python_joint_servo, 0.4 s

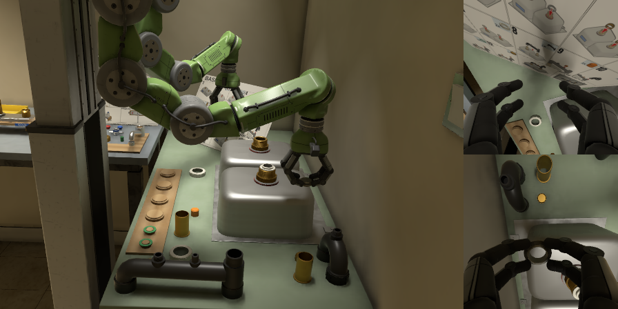R joints -12 -3 48 65 124 142 -44, 510 -112 172, 1 -1 -100, -100 1 -1, 17, tips 18 -21 131, 18 12 132, -18 16 130, -18 -23 131. L joints 53 -23 67 67 123 144 -129, 310 496 185, 0 0 -100, 94 -33 0, 58, tips 18 37 146, 18 -37 146, -18 -37 146, -18 37 146. Torso joints 726. Base. Camera 280 -1053 637, 4 92 -38, 100 -2 5
right.servo_j([-0.201, -0.046, 0.836, 1.135, 2.163, 2.480, -0.765])
right.gripper.move(0.017)
right.move_thumb(0.018, -0.021, 0.131)
right.move_index(0.018, 0.012, 0.132)
right.move_middle(-0.018, 0.016, 0.130)
right.move_ring(-0.018, -0.023, 0.131)
left.servo_j([0.917, -0.399, 1.166, 1.172, 2.146, 2.517, -2.252])
left.gripper.move(0.058)
left.move_thumb(0.018, 0.037, 0.146)
left.move_index(0.018, -0.037, 0.146)
left.move_middle(-0.018, -0.037, 0.146)
left.move_ring(-0.018, 0.037, 0.146)
torso.move(0.726)
base.move(0.000, 0.000, 0.000)

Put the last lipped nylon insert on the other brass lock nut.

right.servo_j([-0.470, 0.009, 0.834, 1.122, 2.098, 2.574, -0.568])
right.gripper.move(0.002)
right.move_thumb(0.019, -0.016, 0.129)
right.move_index(0.018, 0.004, 0.128)
right.move_middle(-0.018, 0.013, 0.129)
right.move_ring(-0.018, -0.017, 0.128)
left.move_thumb(0.019, 0.037, 0.146)
left.move_middle(-0.018, -0.038, 0.146)
